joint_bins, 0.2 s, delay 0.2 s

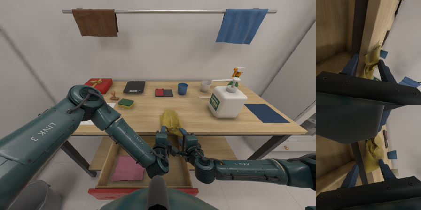R joints 49 48 -95 127 -24 -72 7, 448 -120 757, 91 16 -38, 38 0 92, 55. L joints 89 0 -132 111 9 -91 46, 456 -30 765, 92 -15 -37, 37 0 93, 55. Torso joints 277. Base. Head 0 38. Camera 116 0 1217, 79 0 -62, 0 -100 0

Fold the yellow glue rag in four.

128 128 128 127 128 128 128 128 127 130 130 127 126 129 125 127 128 128 128 128 128 128
